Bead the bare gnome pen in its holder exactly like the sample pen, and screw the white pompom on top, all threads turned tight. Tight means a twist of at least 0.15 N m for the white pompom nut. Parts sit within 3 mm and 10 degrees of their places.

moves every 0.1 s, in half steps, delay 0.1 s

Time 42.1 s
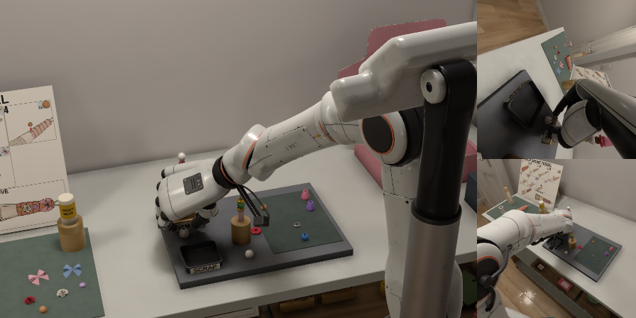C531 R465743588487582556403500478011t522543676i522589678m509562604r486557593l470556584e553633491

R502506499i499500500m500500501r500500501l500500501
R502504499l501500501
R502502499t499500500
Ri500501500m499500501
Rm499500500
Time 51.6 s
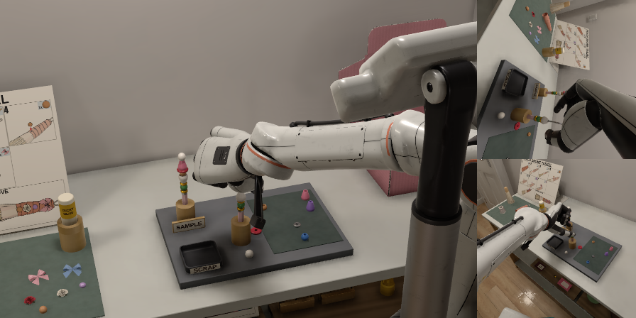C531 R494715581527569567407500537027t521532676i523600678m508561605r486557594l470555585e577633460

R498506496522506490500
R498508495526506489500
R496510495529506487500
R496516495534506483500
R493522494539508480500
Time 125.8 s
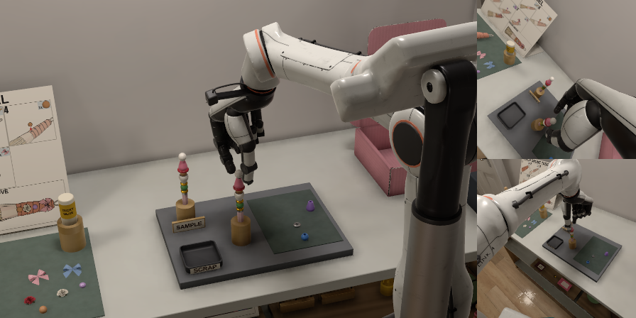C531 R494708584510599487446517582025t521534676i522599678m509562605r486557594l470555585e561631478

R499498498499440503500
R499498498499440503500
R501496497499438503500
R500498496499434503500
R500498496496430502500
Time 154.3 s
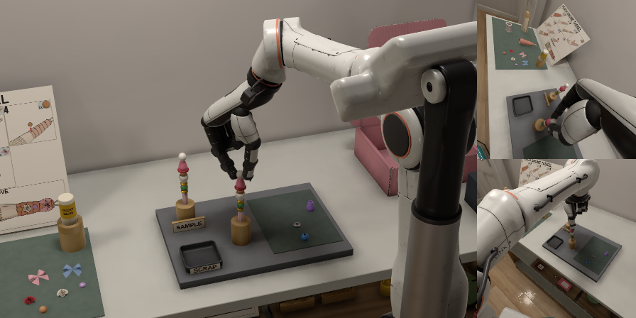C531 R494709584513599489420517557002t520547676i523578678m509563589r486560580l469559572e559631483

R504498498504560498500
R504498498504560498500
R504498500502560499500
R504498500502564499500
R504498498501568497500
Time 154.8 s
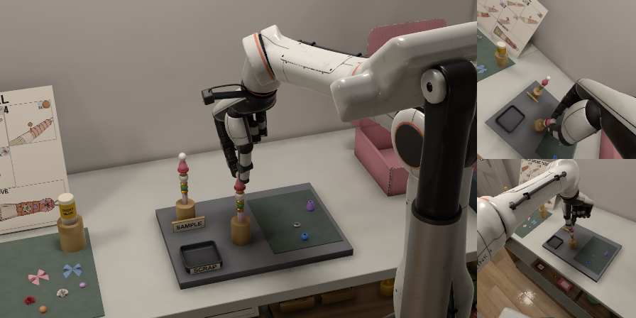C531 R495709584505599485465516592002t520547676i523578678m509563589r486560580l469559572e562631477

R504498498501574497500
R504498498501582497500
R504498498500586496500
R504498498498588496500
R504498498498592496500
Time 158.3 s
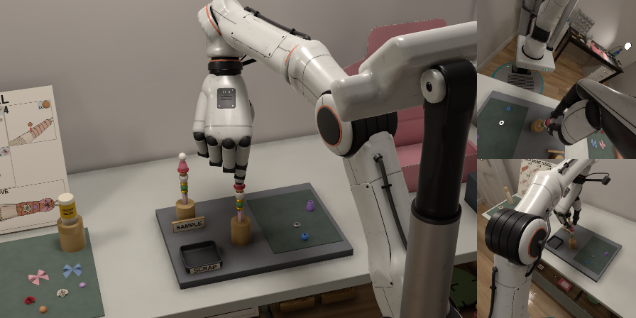C531 R494709583500599516497516401004t520547677i523580679m509564589r485561579l469560572e540645516

Rt501498500i500502500
Rt501497500i500503500
Rt501497500i499508499m500498506r500500504l501497503
Rt501499500m500500507r500498505l500498504
Rt500502500i499504499m500498511r500497510l501497508
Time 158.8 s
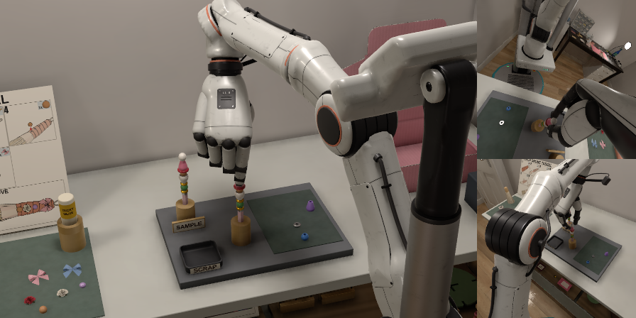C531 R494709583500599516497516401009t521543677i522585678m509563592r485560582l469558574e540645516

Rt500503500m500500506l501499504
R502498499500492500500t500496500i499505500m500501505r500500505
R504498498500476500500t500489500i499511500m500500503r500500503l501500502
R504498498500458500500m499500503r500500503
R504498498499444498500m499500502l500500502
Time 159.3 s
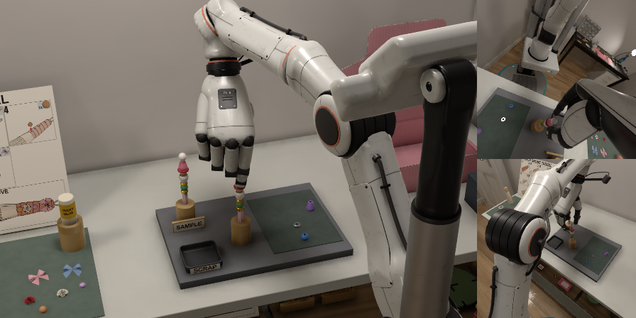C531 R495709583498599516509516402020t521538677i521595678m509563602r486558591l470556581e540645516

R504500500499430498500i500502500m500500502r500499502l500500503
R505500502497422499500m500499502
R505498502497416497500r500500501
R503498501498410496500m500499501l501499501
R503498501500406496500
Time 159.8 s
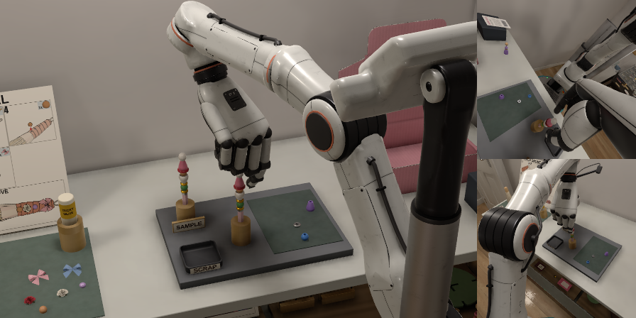C531 R495709583489599509572515432025t521534677i522599678m509562605r486557594l469556584e536645513

R503498503499406494500
R502498504500408496500
R501498502500408496500
R501496502503408497500
R499496503504408498500
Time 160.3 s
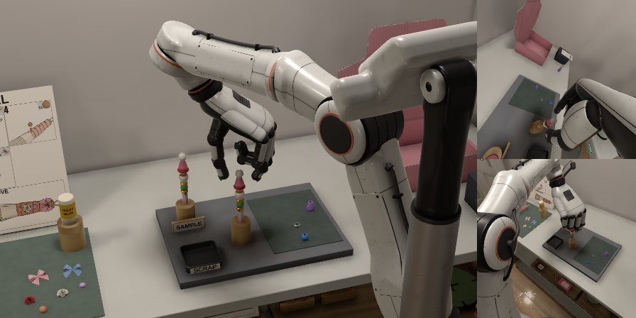C531 R495709583489599497598511514025t521534677i522599678m509562605r486557594l470555584e539639501

R498496501504406498500
R500496500504406498500
R500496500503408501500
R500496500503406503500
R497496499503410503500
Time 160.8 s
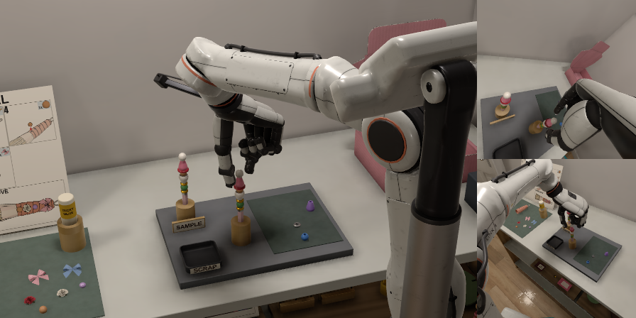C531 R495709584497600491550510586025t521534677i522599678m509562605r486557594l470555584e553632485

R497496499502414504500
R499498498502420504500
R500496500502426505500
R500496500502434505500
R500496500502442505500
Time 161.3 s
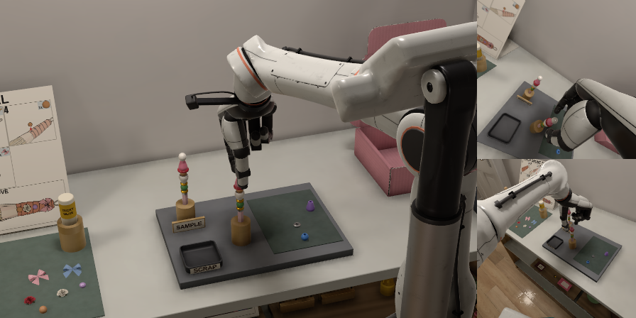C531 R495709584504599491475510596025t521534677i522599678m509562605r486557594l470555584e563631475

R502498499502446504500
R502498499500448504500
R500498500499446503500
R500498500499446503500
R499498498499444503500
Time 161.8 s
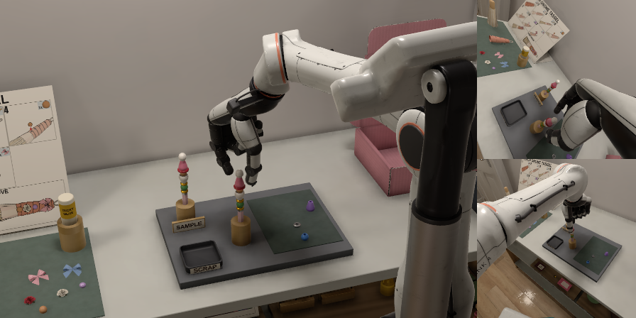C531 R494709584508600494430510570025t521534677i522599678m509562605r486557594l470555584e563631476

R499498498499440503500
R499498498499436503500
R501498497497432503500
R501498497496428502500
R502500499496424502500
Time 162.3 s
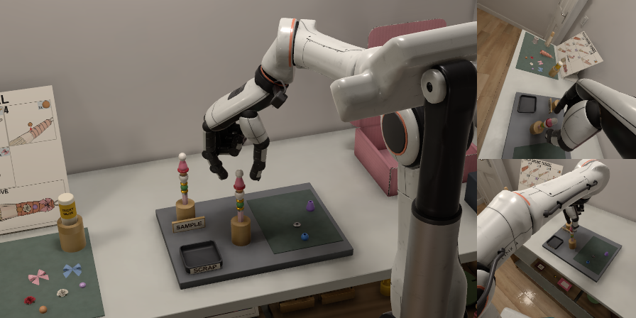C531 R494709584509600500402509517025t521534677i522599678m509562605r486557594l470555584e559632486

R499500498496420502500
R501498497497418499500
R501498497497420499500
R501500497496426500500
R502500499495436498500
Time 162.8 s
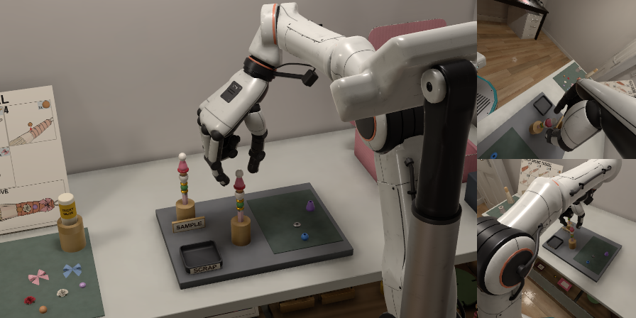C531 R494709583506600507417509444025t521534677i522599678m509562605r486557594l470555584e552637504

R502500499497448497500
R501500497497466497500
R501498497497484497500
hold
hold
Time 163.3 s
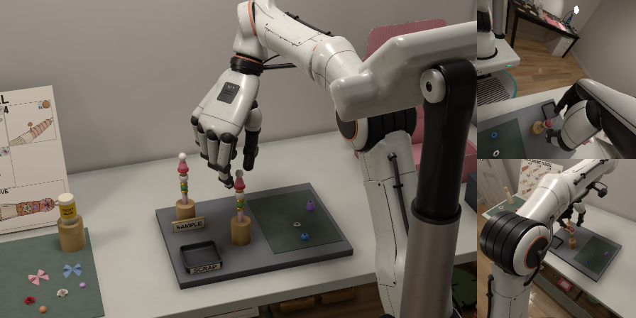C531 R494709583504600508442509419025t521534677i522599678m509562605r486557594l470555584e547642513

R501500497
hold
hold
Rt501504500i500498500
Rt501506500i500495500
hold
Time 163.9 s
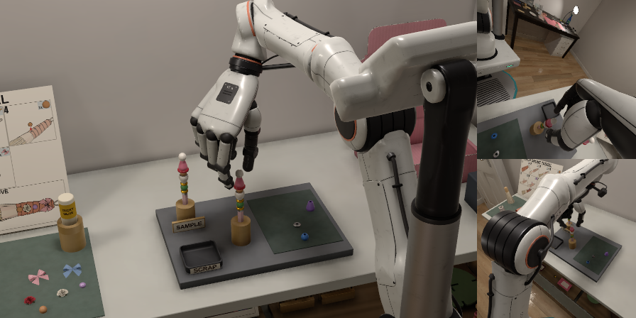C531 R494709583505600507441509419022t521536677i522598678m509562605r486557594l470555584e547642514

Rt500505500i500495500
Rt500505500i500495500
Ri500495500
Rt500504500i500495500
Rt499504500i500495500
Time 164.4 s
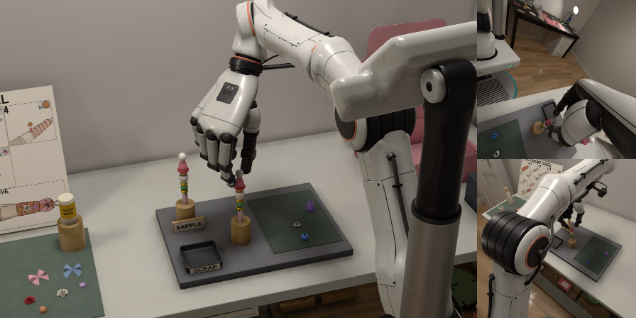C531 R494709583505600507441509419011t522544677i522590678m509562605r486557594l470555584e547642514

Rt499505500i500495500
Rt499505500i500494500
Rt500505500i500494500
Rt501505500i501494500
Rt501503499i501497499
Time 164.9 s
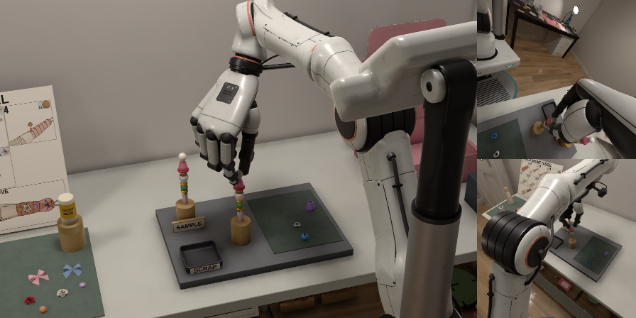C531 R494709583505600507441509419001t521549677i522583679m509562605r486557594l470555584e547642514

Rt501508497i501492497m500500498r500500497l500501498
Rt501514495i502487495m500500495r500500496l501500496
Rt501516495i502485495r500500496l501501496
Rm500500495r500500496l501501496
Rm500500496r500500496l501501496
Rm500500496r500501496
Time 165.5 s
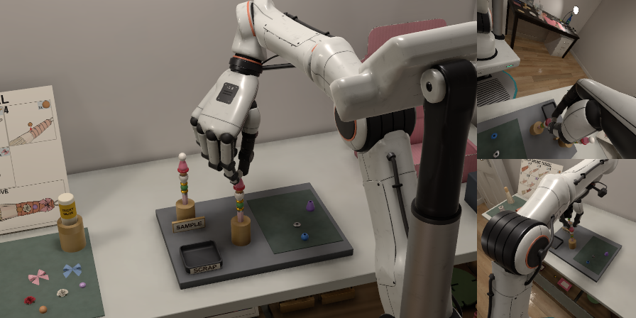C531 R494709583505600507441509419000t521551676i523581678m509562600r486557589l470556580e547642514

Rt502515495m500500496r500501496l500501497
Rm500500496r500501496l500501497
R502498499500502500500t502519494i503482494m500500496r500501496l500501497
R502498499500516500500t503529489i505472488m500501496
R502498499500534500500t504533486i506467485r499502498l500501498
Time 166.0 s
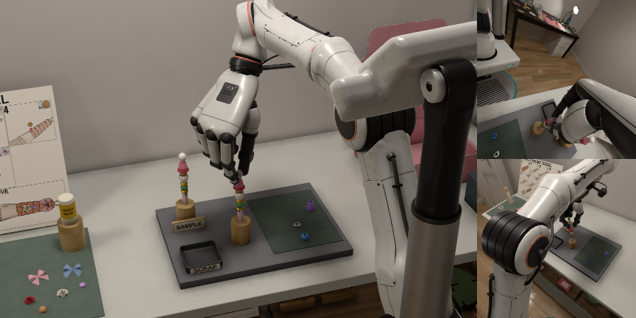C531 R494709583505600507441508420000t521551676i523581678m509562594r486558583l470558575e547642514

R501498497503552501500t505534486i506467485m500501497r499502498
R499498498503564501500
R500496500503574501500r500502498
R499496503503580501500
R500496500503582503500t509533487
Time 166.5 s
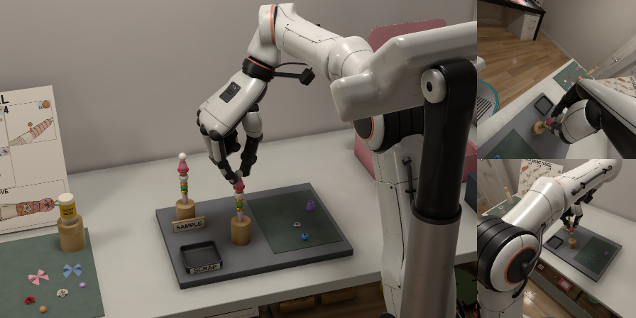C531 R494709584509600502409510459000t517552676i525580678m509564590r486560580l469559573e552637504

R500496500505580502500
R502496499505576502500t511533487
R502496499505572502500
R502496499505568502500
R500496500504564500500
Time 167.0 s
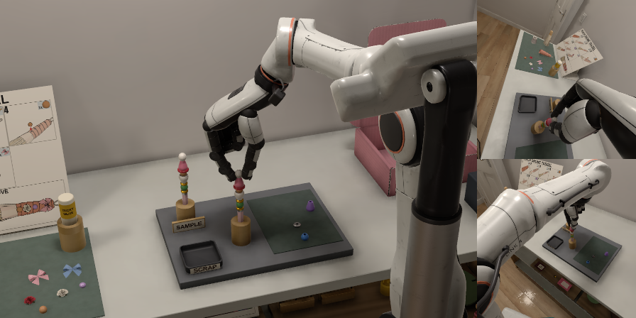C531 R494709584509599495406510532000t518552676i525580678m509564590r486561580l469559573e559632486

R500496500504560500500
R502496499504556500500
R502496499504554500500t510534486
R500496500504552498500
R500496500502552499500
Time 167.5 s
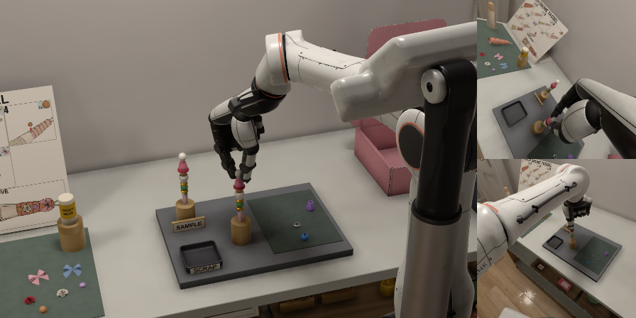C531 R495709584505600492438509578000t519552676i525580678m509564590r486561580l469559573e563631475

R502498499502552499500
R502496499502552499500
R500496500503548497500
R500496500503542497500t510534486
R500496500501534497500
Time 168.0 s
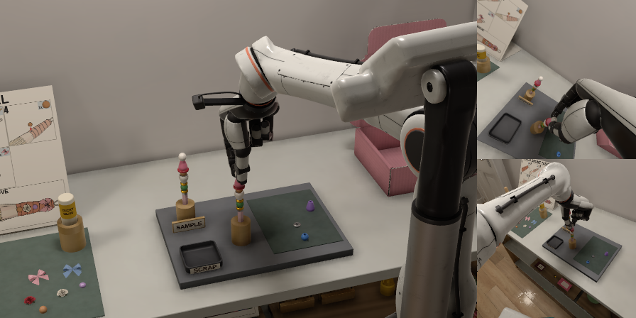C531 R495709584501600491481509598000t520552676i525580678m509564590r486561580l469559573e564631474

R501496502500520500500
R500496500
hold
hold
hold
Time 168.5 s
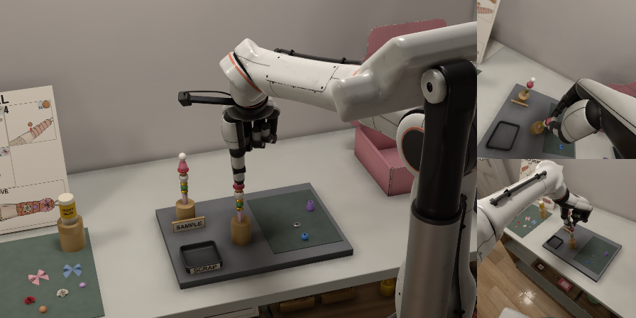C531 R495709584500600491498509600000t522552676i525580678m509564590r486561580l469559573e563631475

R502498499499520498500
R502498499499538498500
R502496499500544500500
R502498499502544499500
R502496499501528497500
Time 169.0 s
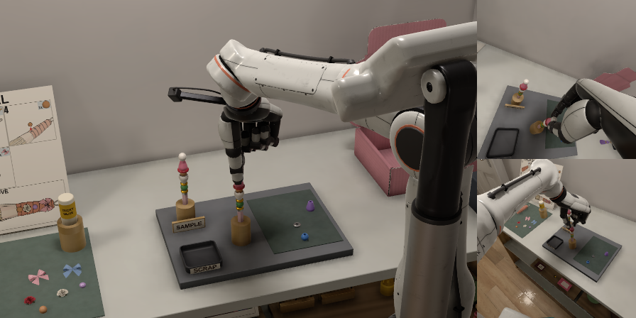C531 R495709584498600491520509598000t522552676i525580678m509564590r486561580l469559573e561631477

R500498500
hold
hold
R502496499500520500500
R502496499500540500500t509534486
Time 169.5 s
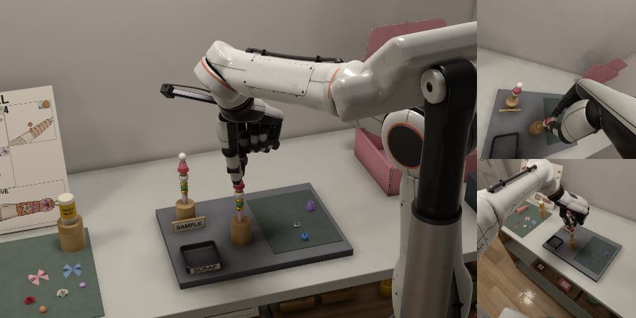C531 R495709584498600492532508594000t522552676i525580678m509564590r486561580l469559573e559631479

R502498499500546500500
R502498499500542500500
R502498499500526500500
hold
R501496502499502498500
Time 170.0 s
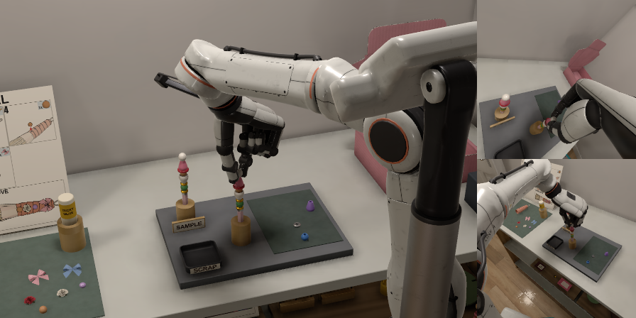C531 R495709584494600494562508578000t524552676i525580678m509564590r486561580l469559573e553632484

hold
R502498499
hold
R502498499500504500500
R502498499500520500500
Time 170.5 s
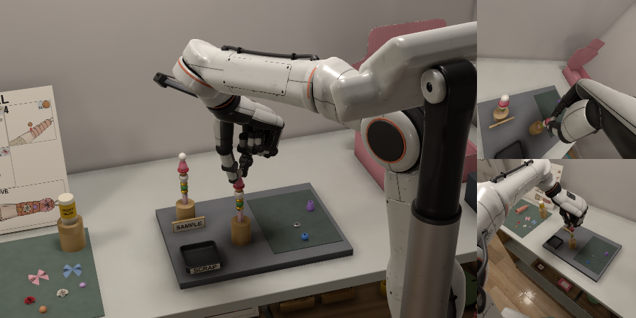C531 R495709584495600493562508578000t524552676i525580678m509564590r486561580l469559573e553632485

R502498499500538500500
R502498499500544500500
R502498499500542500500
R502498499500526500500
hold
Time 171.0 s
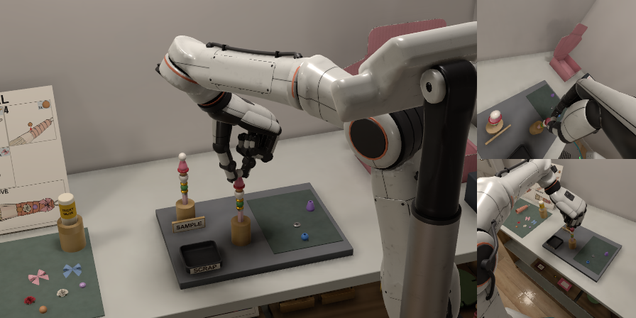C531 R495709584493600496583509555000t524552676i525580678m509564590r486561580l469559573e547634490

R503496501
hold
R503498501500504500500
R502498499500520500500
R502498499500538500500
